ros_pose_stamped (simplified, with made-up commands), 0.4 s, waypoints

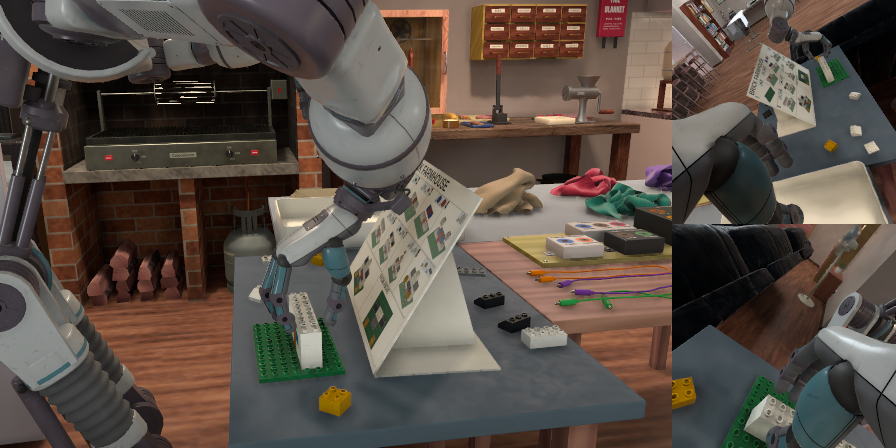R 299 -362 863, -2 0 -100, -97 23 2, 40, tips 21 27 153, 34 88 155, 9 88 154. L 582 297 1107, 0 0 -100, -1 100 0, 46, tips 21 -25 153, 33 -91 155, 9 -91 154. Base. Camera -4 -1130 1224, 40 88 -26, 91 -42 -2
right_pose: {position: {x: 0.2992, y: -0.3617, z: 0.8625}, orientation: {x: 0.619, y: -0.786, z: -0.006, w: 0.006}}
right_gripper: {position: 0.0403}
right_thumb: {thumb_x: 0.0206, thumb_y: 0.0272, thumb_z: 0.1529}
right_index: {index_x: 0.0338, index_y: 0.0881, index_z: 0.1546}
right_middle: {middle_x: 0.0093, middle_y: 0.0875, middle_z: 0.1537}
left_pose: {position: {x: 0.5817, y: 0.2967, z: 1.1070}, orientation: {x: -0.006, y: 1.000, z: 0.002, w: 0.001}}
left_gripper: {position: 0.0462}
left_thumb: {thumb_x: 0.0215, thumb_y: -0.0246, thumb_z: 0.1529}
left_index: {index_x: 0.0334, index_y: -0.0912, index_z: 0.1547}
left_middle: {middle_x: 0.0092, middle_y: -0.0912, middle_z: 0.1540}
base: {forward: 0.0000, left: 0.0000, turn_left: 0.000}

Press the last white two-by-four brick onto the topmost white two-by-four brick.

right_pose: {position: {x: 0.3196, y: -0.4371, z: 0.8825}, orientation: {x: 0.526, y: -0.850, z: -0.006, w: 0.005}}
right_gripper: {position: 0.0420}
right_thumb: {thumb_x: 0.0207, thumb_y: 0.0262, thumb_z: 0.1529}
right_index: {index_x: 0.0338, index_y: 0.0889, index_z: 0.1546}
right_middle: {middle_x: 0.0093, middle_y: 0.0882, middle_z: 0.1537}
left_pose: {position: {x: 0.5810, y: 0.2963, z: 1.1068}, orientation: {x: -0.006, y: 1.000, z: 0.002, w: 0.001}}
left_gripper: {position: 0.0461}
left_thumb: {thumb_x: 0.0217, thumb_y: -0.0247, thumb_z: 0.1530}
left_middle: {middle_x: 0.0093, middle_y: -0.0910, middle_z: 0.1540}
